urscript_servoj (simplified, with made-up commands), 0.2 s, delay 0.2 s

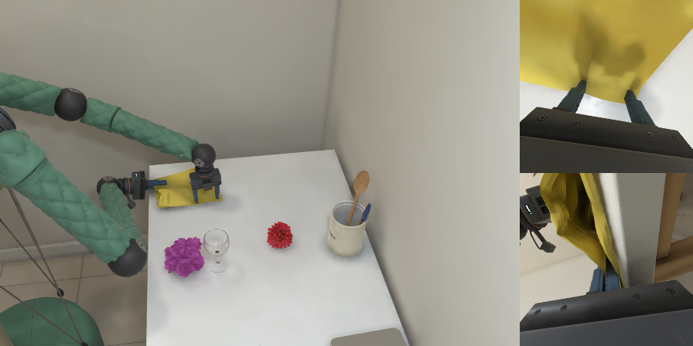R joints 16 33 -66 100 -51 -94 -164, 639 -221 15, 80 -57 -17, -12 13 -98, 2. L joints 56 -18 -91 47 -121 76 -56, 685 -405 14, -1 0 -100, 81 -59 -1, 70. Torso joints 858. Camera -340 -1418 1446, 59 44 -67, 60 -80 1
right: servoj([0.2817, 0.5736, -1.1551, 1.7388, -0.8860, -1.6368, -2.8588])
right: rq_move(251)
left: servoj([0.9766, -0.3181, -1.5870, 0.8286, -2.1076, 1.3268, -0.9794])
left: rq_move(93)
set_torso([0.858])

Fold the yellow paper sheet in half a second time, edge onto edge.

right: servoj([0.2811, 0.5725, -1.1549, 1.7369, -0.8845, -1.6362, -2.8570])
right: rq_move(255)
left: servoj([0.9760, -0.3010, -1.5669, 0.8733, -2.1347, 1.3492, -0.9608])
